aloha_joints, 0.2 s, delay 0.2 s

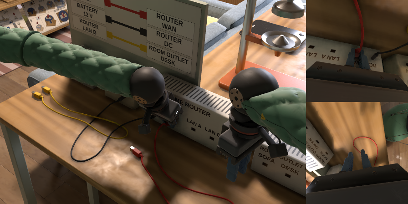R joints 114 51 -106 122 -76 85 168, 637 -188 131, 0 0 -100, -99 16 0, 24. L joints 92 40 -93 117 61 -82 80, 767 81 46, 50 0 -87, 0 100 1, 14. Torso joints 506. Base. Camera 89 -380 721, 64 49 -60, 62 -79 1
[1.614, 0.695, -1.628, 2.048, 1.060, -1.426, 1.396, 0.13, 1.997, 0.886, -1.843, 2.132, -1.323, 1.480, 2.935, 0.22, 0.506, 0.000, 0.000, 0.000]

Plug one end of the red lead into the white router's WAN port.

[1.614, 0.695, -1.628, 2.049, 1.062, -1.428, 1.396, 0.27, 1.998, 0.886, -1.843, 2.134, -1.322, 1.480, 2.936, 0.22, 0.506, 0.000, 0.000, 0.000]
